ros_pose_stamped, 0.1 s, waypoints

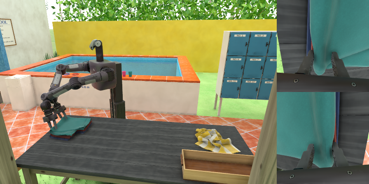R 466 -9 64, -28 25 -93, 69 -62 -38, 36. L 590 128 65, -11 29 -95, -72 64 28, 36. Base. Camera 799 1709 898, -54 -77 -34, -82 58 -1
right_pose: {position: {x: 0.4662, y: -0.0088, z: 0.0637}, orientation: {x: -0.896, y: -0.400, z: 0.079, w: 0.175}}
right_gripper: {position: 0.0360}
left_pose: {position: {x: 0.5895, y: 0.1281, z: 0.0645}, orientation: {x: -0.395, y: 0.905, z: 0.157, w: 0.009}}
left_gripper: {position: 0.0359}
base: {forward: 0.0000, left: 0.0000, turn_left: 0.000}

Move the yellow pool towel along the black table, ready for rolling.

right_pose: {position: {x: 0.4666, y: -0.0083, z: 0.0638}, orientation: {x: -0.896, y: -0.400, z: 0.078, w: 0.174}}
right_gripper: {position: 0.0441}
left_pose: {position: {x: 0.5900, y: 0.1275, z: 0.0642}, orientation: {x: -0.395, y: 0.906, z: 0.153, w: 0.008}}
left_gripper: {position: 0.0439}
